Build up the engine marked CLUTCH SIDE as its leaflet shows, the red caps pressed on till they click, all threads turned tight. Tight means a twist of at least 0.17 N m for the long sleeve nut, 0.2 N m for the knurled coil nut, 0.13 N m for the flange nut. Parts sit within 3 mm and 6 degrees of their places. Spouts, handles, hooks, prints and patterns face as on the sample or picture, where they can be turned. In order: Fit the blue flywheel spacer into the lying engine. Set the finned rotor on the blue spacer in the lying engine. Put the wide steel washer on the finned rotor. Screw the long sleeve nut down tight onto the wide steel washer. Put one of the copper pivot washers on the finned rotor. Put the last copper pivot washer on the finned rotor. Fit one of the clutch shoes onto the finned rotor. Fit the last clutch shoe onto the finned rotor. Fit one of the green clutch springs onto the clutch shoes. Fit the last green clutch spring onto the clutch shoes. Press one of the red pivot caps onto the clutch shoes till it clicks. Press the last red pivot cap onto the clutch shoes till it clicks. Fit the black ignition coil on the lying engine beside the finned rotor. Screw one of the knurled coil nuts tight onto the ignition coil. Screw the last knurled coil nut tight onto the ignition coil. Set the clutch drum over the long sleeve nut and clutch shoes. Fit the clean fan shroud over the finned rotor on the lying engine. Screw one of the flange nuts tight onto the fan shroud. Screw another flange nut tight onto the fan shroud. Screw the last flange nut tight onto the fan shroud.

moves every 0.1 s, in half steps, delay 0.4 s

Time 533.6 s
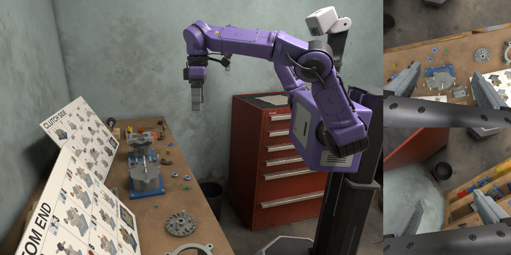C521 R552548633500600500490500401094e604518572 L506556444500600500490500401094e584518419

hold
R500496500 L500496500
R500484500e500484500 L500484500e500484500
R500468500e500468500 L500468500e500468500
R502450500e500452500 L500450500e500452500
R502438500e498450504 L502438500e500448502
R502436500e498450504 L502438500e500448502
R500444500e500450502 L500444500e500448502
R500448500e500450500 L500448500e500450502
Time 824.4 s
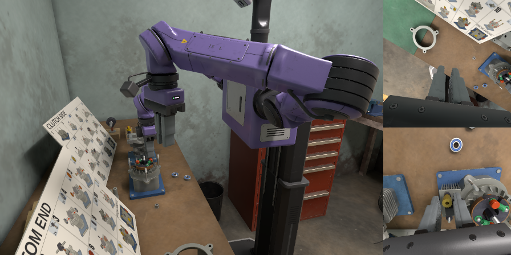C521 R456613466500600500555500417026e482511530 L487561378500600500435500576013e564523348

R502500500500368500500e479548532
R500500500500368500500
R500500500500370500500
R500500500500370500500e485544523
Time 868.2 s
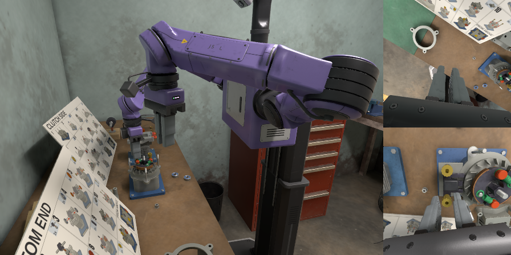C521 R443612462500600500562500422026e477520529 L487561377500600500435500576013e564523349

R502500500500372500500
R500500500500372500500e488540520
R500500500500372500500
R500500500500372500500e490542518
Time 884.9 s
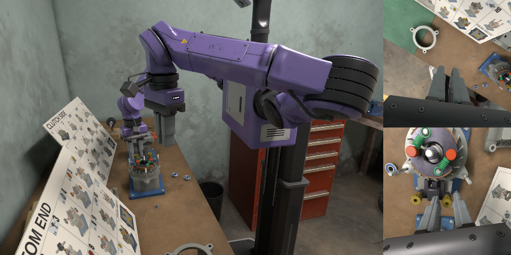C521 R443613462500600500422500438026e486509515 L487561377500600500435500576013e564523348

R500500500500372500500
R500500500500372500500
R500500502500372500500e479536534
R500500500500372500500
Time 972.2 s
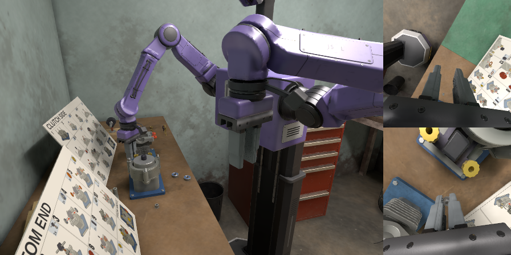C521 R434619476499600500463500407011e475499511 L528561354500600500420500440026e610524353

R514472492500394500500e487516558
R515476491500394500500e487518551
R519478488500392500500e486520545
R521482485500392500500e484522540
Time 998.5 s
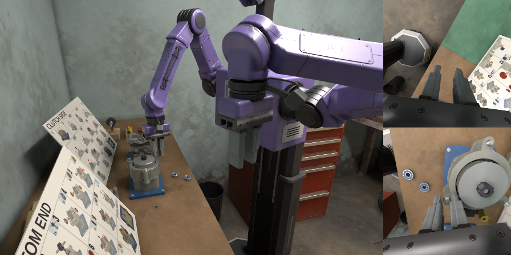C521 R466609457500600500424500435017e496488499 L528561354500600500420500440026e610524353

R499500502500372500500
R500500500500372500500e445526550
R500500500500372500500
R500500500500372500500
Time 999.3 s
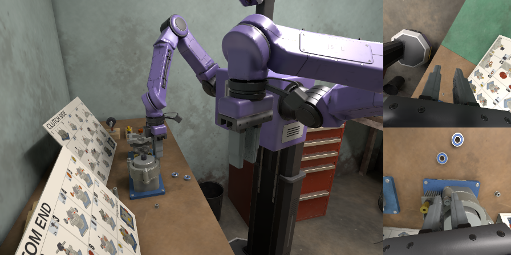C521 R466609457500600500565500424017e478495515 L528561354500600500420500440026e610524353

R500500500500372500500
R500500500500372500500
R500500500500372500500e468548532
R500500500500372500500
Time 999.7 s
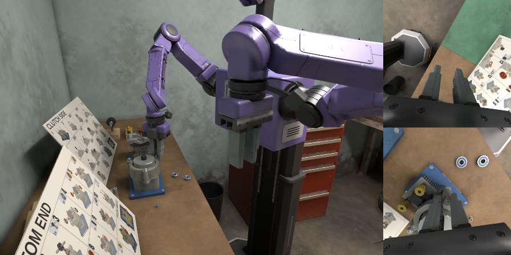C521 R466609457500600500598500483017e471501522 L528561354500600500420500440026e610524353

R500500500500372500500
R500500500500372500500e476546523
R500500500500372500500
R502500501500372500500
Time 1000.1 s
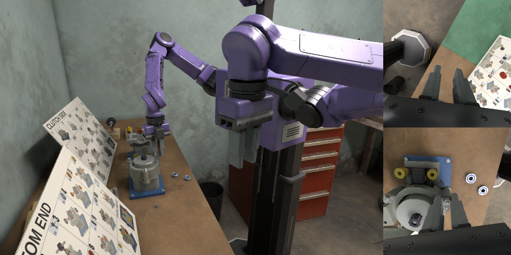C521 R466609457500600500576500565017e464511529 L528561354500600500420500440026e610524353

R500500500500372500500e484540518
R502500501500372500500
R500500500500372500500
R500500500500372500500e488538516
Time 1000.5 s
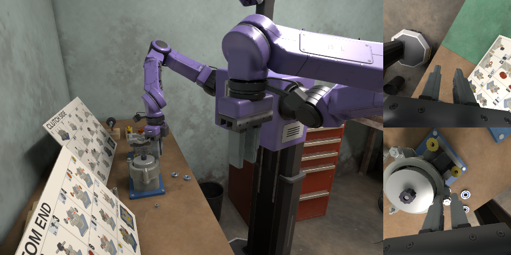C521 R466609457500600500517500598017e461517532 L528561354500600500420500440026e610524353

R500500500500372500500
R500500500500380500500
R500500500500416500500
R500500500500458500500
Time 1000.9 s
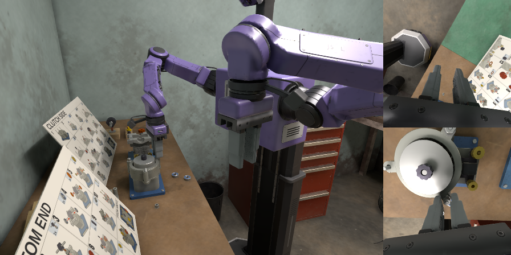C521 R466609457500600500435500576017e458525535 L528561354500600500420500440026e610524353

hold
R500500500500498500500
hold
R500500500500500500483
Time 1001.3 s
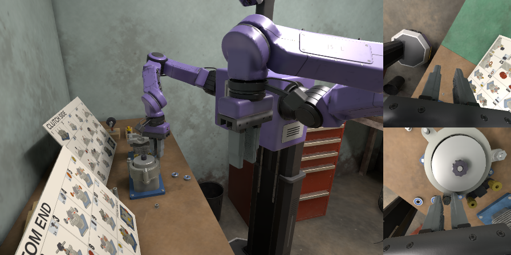C521 R466609457500600500402500522017e456529536 L528561354500600500420500440026e610524353

hold
hold
hold
hold
hold
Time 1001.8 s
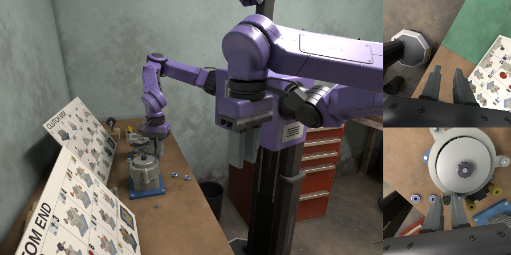C521 R466609457500600500402500519011e456529536 L528561354500600500420500440026e610524353

R500500500500544500500
R500500500500590500500e505482496
R500500500500624500500
R500500500500632500500
R500500500500632500500e511464490
R500500500500632500500
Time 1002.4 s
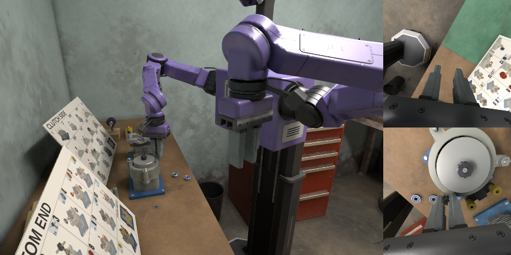C521 R466609457500600500405500532011e457528536 L528561354500600500420500440026e610524353

R499500502500632500500
R499500502500632500500e517460485
R499500502500634500500
R499500502502634501500e520458479
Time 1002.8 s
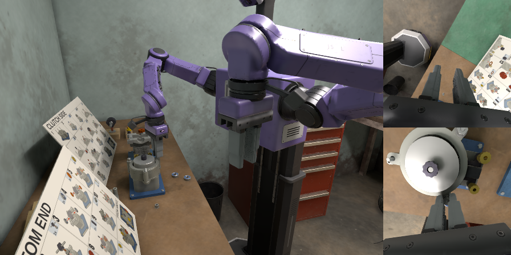C521 R466609457500600500457500590011e459522534 L528561354500600500420500440026e610524353

R499500502502632501500
R499500502502632501500e524454473
R499500502502632501500
R499500502502632501500
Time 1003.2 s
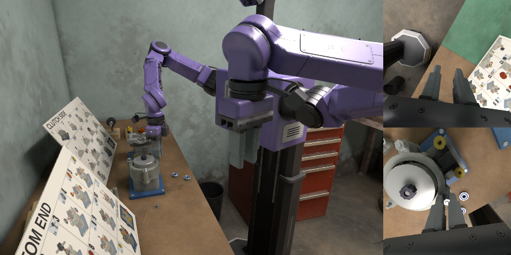C521 R466609457500600500536500593011e462514531 L528561354500600500420500440026e610524353

R499500502502632501500e537452464
R501500503502632501500
R501500503500634500500
R501500503500632500500e548454454
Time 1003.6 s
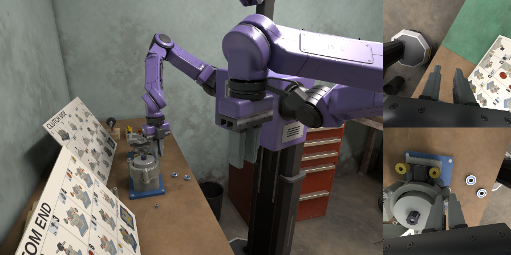C521 R466609457500600500592500539011e467506526 L528561354500600500420500440026e610524353

R501500503500632500500
R501500503502632501500
R501500503502632501500e554466449
R501500503502632501500
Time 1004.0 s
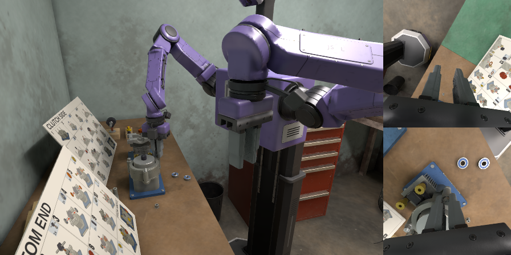C521 R466609457500600500595500469011e472500521 L528561354500600500420500440026e610524353

R501500503500632500500
R501500503500632500500
R502500501500632500500
R502500501502634501500e553488450
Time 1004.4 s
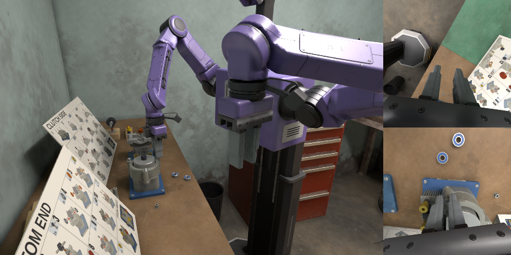C521 R466609457500600500534500406011e484492510 L528561354500600500420500440026e610524353

R502500501502634501500
R499500502500634500500
R499500502500634500500
R499500502500628500500
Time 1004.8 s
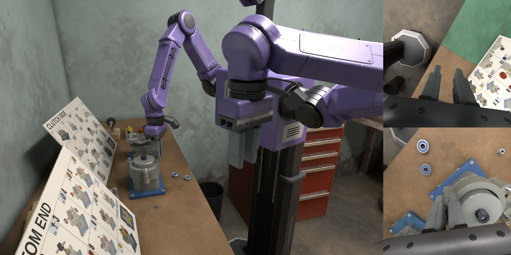C521 R466609457500600500456500410012e493488501 L528561354500600500420500440026e610524353

R500500500500596500500
R500500500500558500500
R500500500500526500500
hold
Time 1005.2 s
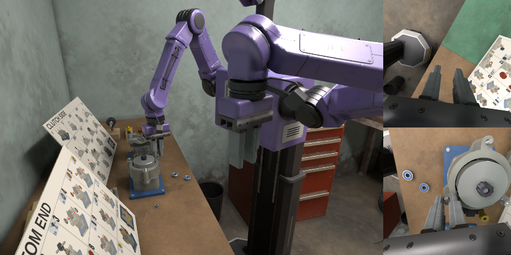C521 R466609457500600500404500471013e502488493 L528561354500600500420500440026e610524353

hold
hold
R500500500500502500510
R500500500500502500505
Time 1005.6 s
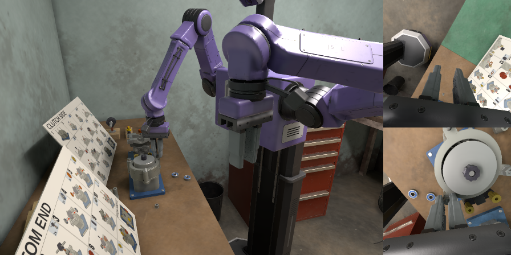C521 R466609457500600500400500505012e505488490 L528561354500600500420500440026e610524353

hold
R500500500500500500500
hold
hold
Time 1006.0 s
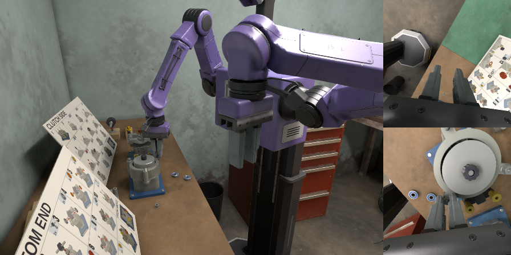C521 R466609457500600500400500506022e505488490 L528561354500600500420500440026e610524353

R501474498500492500500
R500452496500480500500
R501442487500452500500e507478542
R502452478500424500507
R504468472500404500500
R501478468500398500500
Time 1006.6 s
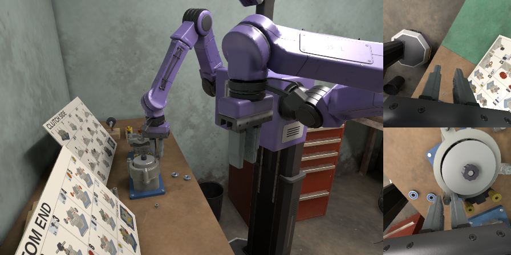C521 R466609457500600500400500505017e506488491 L528561354500600500420500440026e610524353

R502488466501396498500
R505494463501396498500
R505500463500394500500e445516515
R505504463498396499500e444520514
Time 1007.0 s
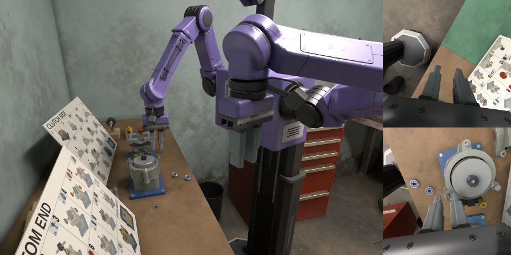C521 R467600454500600500406500467017e505485498 L528561354500600500420500440026e610524353

R504504464498396499500e443524511
R504506464500396500500e448526507
R502504463500394500500
R505504463500394500500
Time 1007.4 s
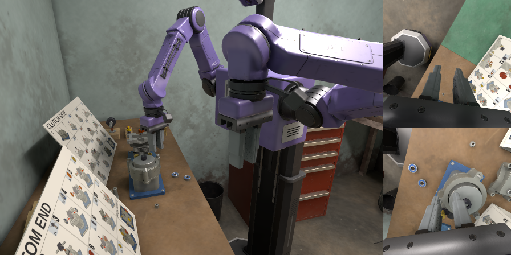C521 R467598447500600501445501417024e498486501 L528561354500600500420500440026e610524353

R505504463500396500500
R505506463500396500500e451538500
R504506464500396500500
R503506464498396499500
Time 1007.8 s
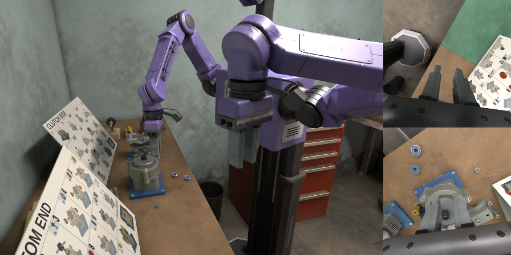C521 R468599440500600501514501401024e486492502 L528561354500600500420500440026e610524353

R504504464498396499500
R505504463498396499500e458546492
R505504463500394500500e461548490
R505506463500394500500e463550488
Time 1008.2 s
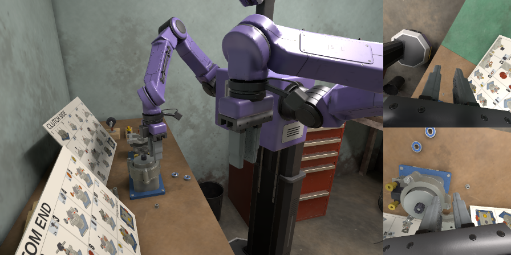C521 R469600433500600501571501429024e478499502 L528561354500600500420500440026e610524353

R504506464500396500500e468548487
R502508466500396500500e471548486
R504514472500396500500e472550487
R503522476500394500500
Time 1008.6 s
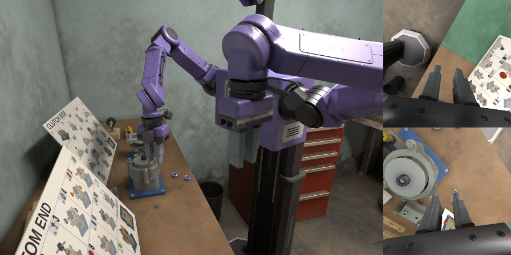C521 R469601427500600500599500486024e471507500 L528561354500600500420500440026e610524353

R502528482498394499500
R501534487498394499500
R500534488498396499500e476556497
R502536489500396500500e479556496
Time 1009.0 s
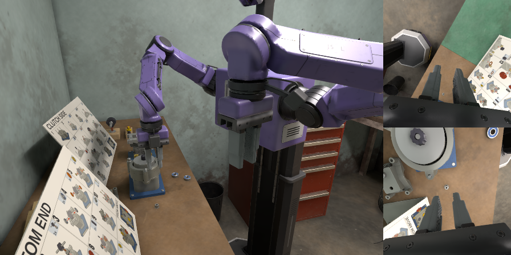C521 R470603421500600501587500549024e466516498 L528561354500600500420500440026e610524353

R502536489500396500500e480560494
R502540489499396502500e483556497
R501558491499404502500e486562491
R501578491498418499500e489566491
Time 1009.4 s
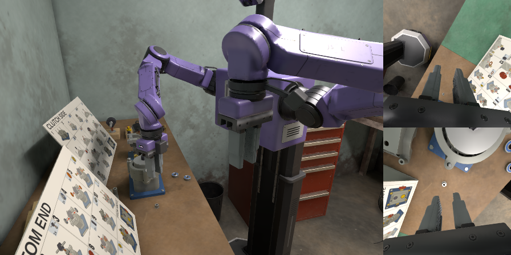C521 R470608419500600500540499591024e461526497 L528561354500600500420500440026e610524353

R500584496500446500500e494560487
R499574497e497548489
R500548500
hold
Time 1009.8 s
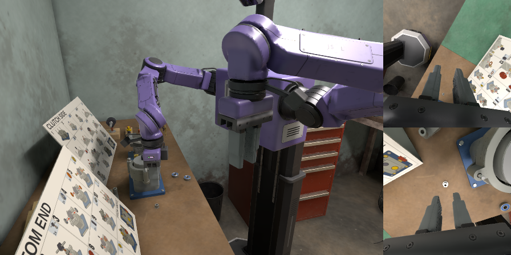C521 R470615417500600501487499599024e459533496 L528561354500600500420500440026e610524353

hold
hold
hold
R500500500
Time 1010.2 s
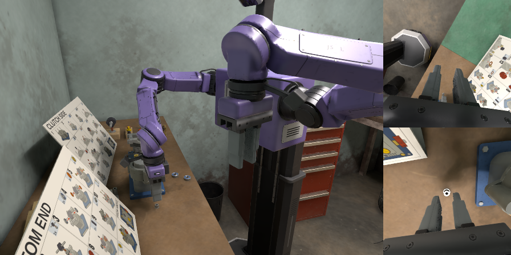C521 R470629416500600501463499593024e459543493 L527561354500600500420500440026e610524353

hold
R500510500498502499500
R498526499498506499500
R498538499500508500500
R500540500500506500500
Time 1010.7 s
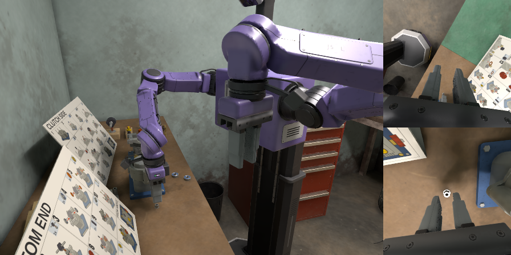C521 R470629416500600500464499593024e459543493 L528561354500600500420500440026e610524353

R500530500
R500516500
hold
hold
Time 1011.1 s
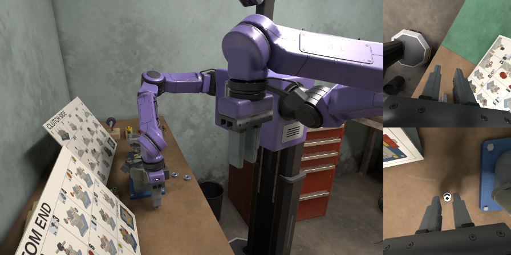C521 R470634416500600500467500594024e459546492 L528561354500600500420500440026e610524353

hold
R500500500500500500476
hold
hold
hold
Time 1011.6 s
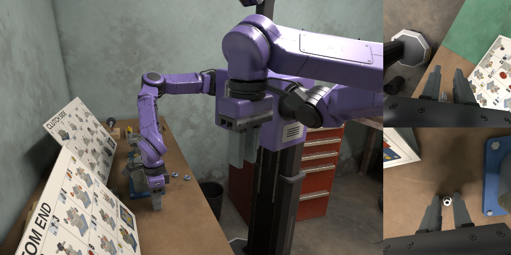C521 R470636416500600500467500595024e459547492 L528561354500600500420500440026e610524353

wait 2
R500478500
R500454500500498500500e497478508
R498418503500486500500e494462520
R495398508500470500500e492456531
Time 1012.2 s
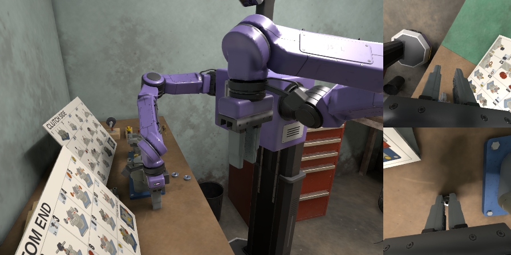C521 R470636416500600500467500595011e459547492 L528561354500600500420500440026e610524353

R490390515501444498500e491458537
R487394520501422498500e491468537
R483400523501406498500e489478543
R480410528500402500500e489486543
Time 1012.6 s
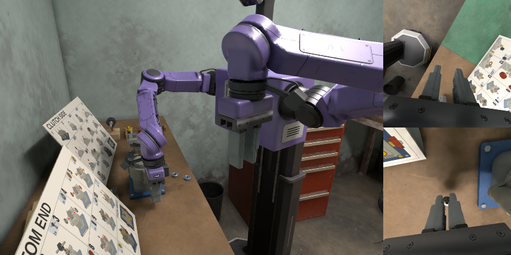C521 R470627416500600500463500593011e459543493 L528561354500600500420500440026e610524353

R471430538500402500500e487496551
R464456550502406501500e484508559
R461478554500420500500e484518559
R466492547500438500500
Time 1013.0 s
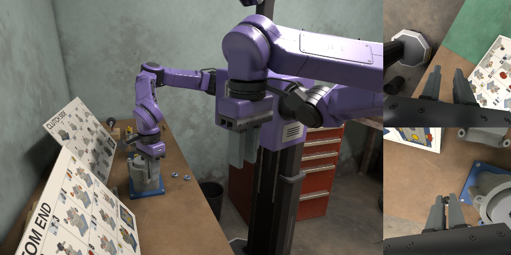C521 R467607420500600500420501560011e456536502 L528561354500600500420500440026e610524353

R479500529500462500500
hold
hold
hold
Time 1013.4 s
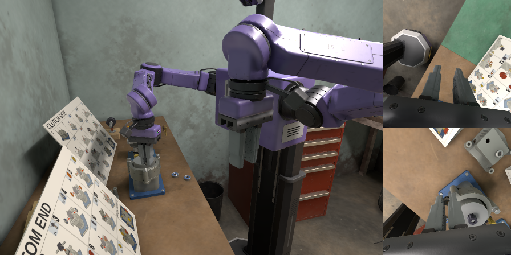C521 R462601428500600499402500518011e454538510 L528561354500600500420500440026e610524353

hold
R499508502
R498516503
R499524502
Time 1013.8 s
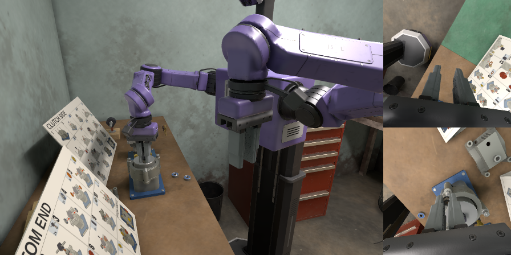C521 R460601430500600500400500506011e453539514 L528561354500600500420500440026e610524353

R500526500
R500524500
R500522500
R500520500
